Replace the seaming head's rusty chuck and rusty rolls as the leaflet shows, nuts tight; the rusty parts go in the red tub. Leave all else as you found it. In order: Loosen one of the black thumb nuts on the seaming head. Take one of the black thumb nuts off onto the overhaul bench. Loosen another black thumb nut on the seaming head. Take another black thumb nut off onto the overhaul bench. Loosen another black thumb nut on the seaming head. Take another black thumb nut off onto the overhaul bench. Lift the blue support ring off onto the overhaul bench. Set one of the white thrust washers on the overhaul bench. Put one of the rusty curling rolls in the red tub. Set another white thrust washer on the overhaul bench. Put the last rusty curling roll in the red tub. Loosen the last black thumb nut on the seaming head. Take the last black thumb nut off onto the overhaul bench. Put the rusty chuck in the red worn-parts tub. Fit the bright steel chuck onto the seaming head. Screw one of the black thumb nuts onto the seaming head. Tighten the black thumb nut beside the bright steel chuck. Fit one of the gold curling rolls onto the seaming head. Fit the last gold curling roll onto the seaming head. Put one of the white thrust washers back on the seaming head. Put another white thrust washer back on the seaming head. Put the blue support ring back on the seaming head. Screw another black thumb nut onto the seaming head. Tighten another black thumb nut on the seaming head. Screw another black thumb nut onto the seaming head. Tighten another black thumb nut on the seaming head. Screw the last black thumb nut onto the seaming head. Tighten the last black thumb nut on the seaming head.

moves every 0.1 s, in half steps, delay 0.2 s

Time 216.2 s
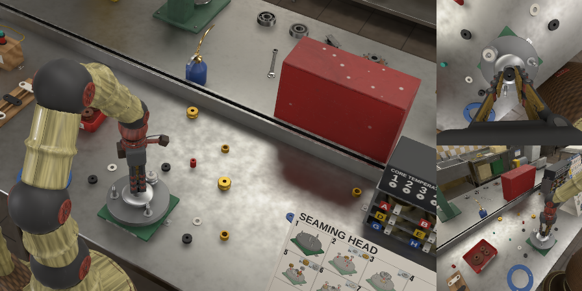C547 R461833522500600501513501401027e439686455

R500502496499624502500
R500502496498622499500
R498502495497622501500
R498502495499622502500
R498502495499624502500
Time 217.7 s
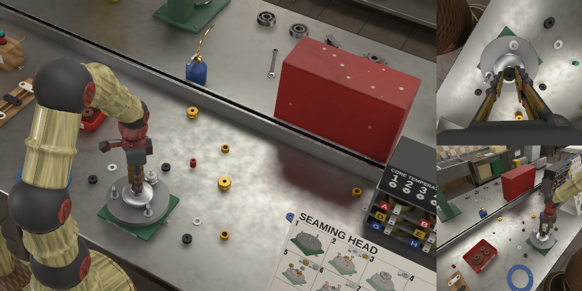C547 R461833522500600500497500600027e440686456

R500500496500624500500
R500500496500622500500
R500500496500622500500
R500500496500622500500
R500500496500616500500
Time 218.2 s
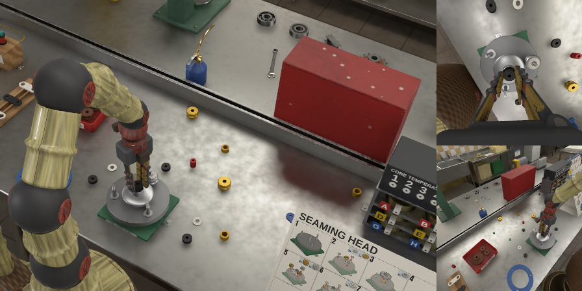C547 R461833522500600500585500552027e440686456

R500500496500576500500
R500500496500534500500
hold
hold
R500500496500500500510
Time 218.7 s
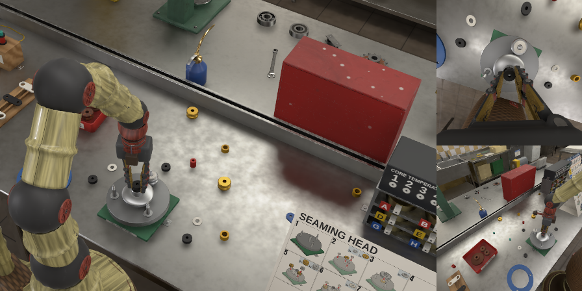C547 R461833522500600500599500490027e439686456

hold
hold
hold
hold
hold
R501496498500492500500
